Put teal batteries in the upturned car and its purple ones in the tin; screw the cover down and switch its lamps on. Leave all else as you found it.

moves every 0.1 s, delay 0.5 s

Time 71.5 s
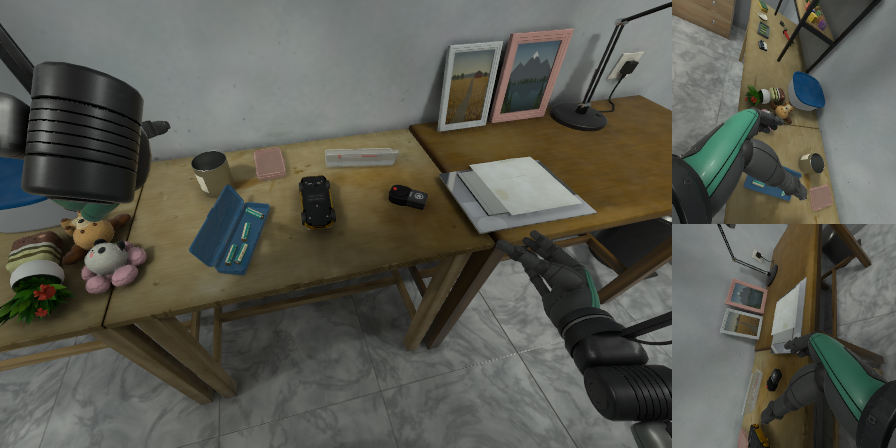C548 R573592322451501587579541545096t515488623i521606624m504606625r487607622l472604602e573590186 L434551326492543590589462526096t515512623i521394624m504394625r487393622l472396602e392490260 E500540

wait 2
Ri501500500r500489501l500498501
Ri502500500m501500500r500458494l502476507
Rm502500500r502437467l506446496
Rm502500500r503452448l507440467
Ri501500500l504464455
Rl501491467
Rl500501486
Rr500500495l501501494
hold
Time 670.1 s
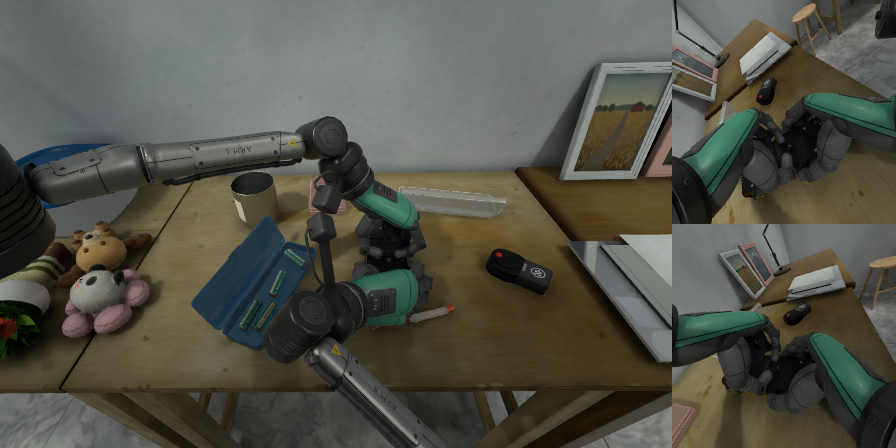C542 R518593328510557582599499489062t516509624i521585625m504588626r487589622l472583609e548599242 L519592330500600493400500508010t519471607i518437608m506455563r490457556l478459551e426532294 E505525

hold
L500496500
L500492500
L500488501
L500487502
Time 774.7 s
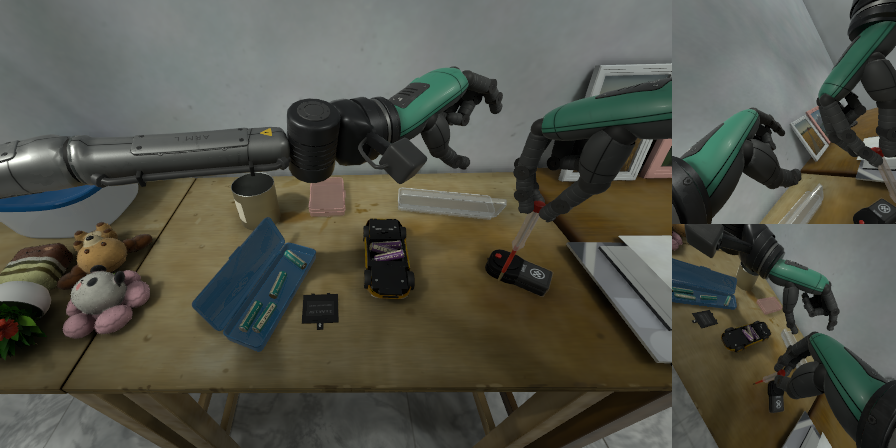C542 R552548311501600501455499590003t514538624i523556625m506556625r490543556l478542551e621536239 L544542339575561527455576453039t515491625i515416625m506456574r490460566l479461560e416527291 E505525

L471538494479482520500e510505503
L472536488478485519500e510507503
L474530486479489516500e509506502
L478525484480492514500e507506502
L483519484483494512500e506505502
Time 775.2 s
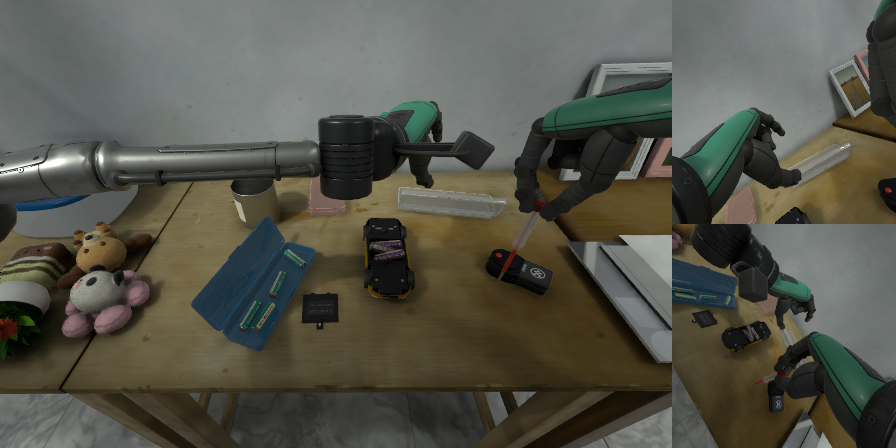C542 R552548311501600501456499590003t514538624i523556625m506556625r490543556l478542551e621536238 L533558347544581538474552419039t515491625i515416625m506456574r490460566l479461560e421528292 E505525

L487512486487496509500e505504502
L492507491492498506500
L496503495
L499500498499500501500
hold
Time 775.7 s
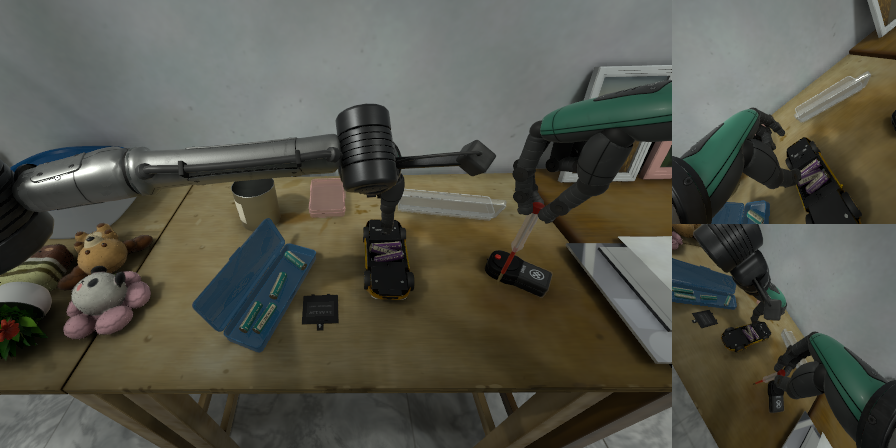C542 R552548311501600501456499590003t514538624i523556625m506556625r490543556l478542551e621536239 L518576342510599513485514402039t515491625i515416625m506456574r490460566l479461560e425532294 E505525

hold
L500502501t500499500i500503500
L500505500t500493500i500509500
L500507500t500490500i500512500
L500506500t500490500i500512500
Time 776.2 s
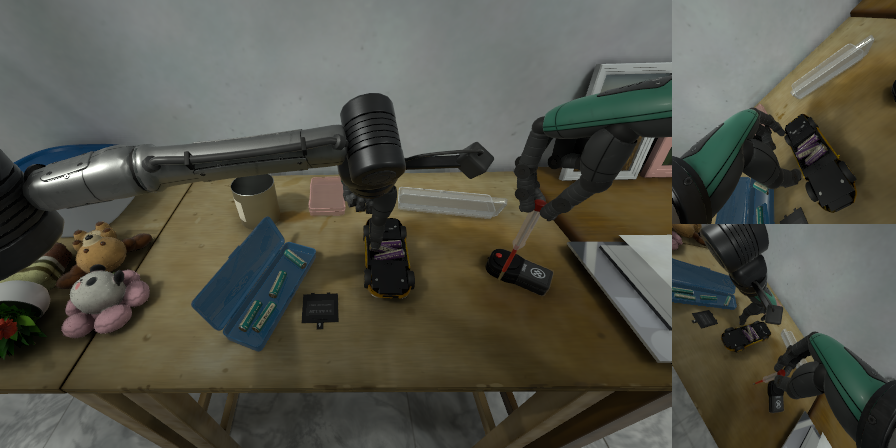C542 R552548311501600501456499590003t514538624i523556625m506556625r490543556l478542551e621536239 L514579337500600500488500401039t515491625i515416625m506456574r490460566l479461560e426532294 E505525

L500506500t500490500i500511500
L500506500t500490500i500506500
Rt501510497m500495498 L500506500t500500499
L500506500t500495498i501508498m500500499r500500498l500500499
L500506500t500497500i500502500m500500501r500500499
